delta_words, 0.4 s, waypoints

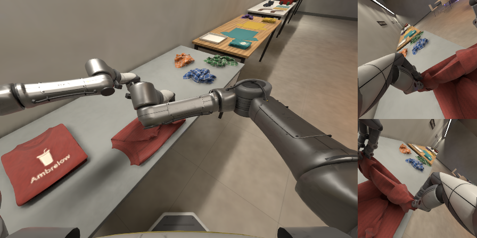R -61 458 464, 7 99 13, 46 -15 87, 0, tips 17 41 135, 18 57 136, 5 53 136, -11 51 132. L -223 459 590, 8 99 12, -57 15 -81, 2, tips 17 -39 135, 25 -56 136, 6 -58 137, -11 -52 132. Base. Head 0 49. Camera 1444, 0 75 66, 100 0 0

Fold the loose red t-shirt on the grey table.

R right 0 tipaway 0t504529488i503482493m500492496r500500499 L right 1 down 1 tipaway 0 close 2t504472488i497516493m500510494r500501500 B432555499 E500500
